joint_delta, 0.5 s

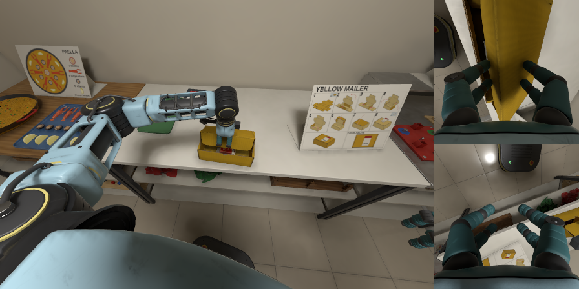R joints 110 106 -91 130 110 -101 -62, 299 -359 241, 0 24 -97, 0 97 24, 36, tips 19 -26 131, 19 26 131, -19 26 131, -19 -26 131. L joints 77 39 -81 107 64 -89 -104, 508 130 135, 29 5 -96, 94 17 30, 50, tips 19 33 131, 19 -33 131, -19 -33 131, -19 33 131. Torso joints 692. Base. Head 20 52. Camera 123 25 586, 58 22 -78, 35 -94 0

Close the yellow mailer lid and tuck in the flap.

R500500500500500500500501i500500500m500500500r500500500 L483515473553421519549482t500496499i500508499m500507499r500493499 B500500500
